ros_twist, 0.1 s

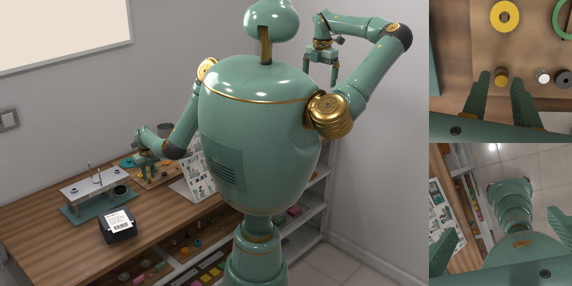R 347 26 539, 0 0 -100, 0 -100 0, 110. L -75 594 45, 0 0 -100, 98 -18 0, 27. Base. Camera -935 -832 1113, 58 66 -48, 74 -67 -3

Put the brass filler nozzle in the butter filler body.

right_twist: {linear: {x: 0.000, y: 0.000, z: 0.000}, angular: {x: 0.00, y: 0.00, z: 0.00}}
right_gripper: {position: 0.110}
left_twist: {linear: {x: 0.000, y: -0.001, z: -0.004}, angular: {x: 0.00, y: 0.00, z: 0.00}}
left_gripper: {position: 0.027}
cmd_vel: {linear: {x: 0.000, y: 0.000}, angular: {z: 0.00}}
